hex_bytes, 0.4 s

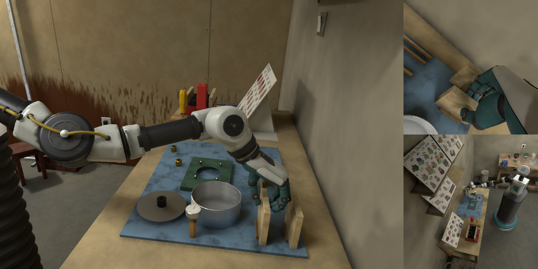R 163 407 555, 0 100 -1, 100 0 -5, 19, tips 15 30 124, 21 64 125, 4 64 125, -13 64 121, -27 66 110. Base. Camera 505, 1 40 92, 100 -3 0

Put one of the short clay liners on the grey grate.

800800800800800800FFF8028197F08007E47FD8007C48018007AD8017FF7BD802800800800
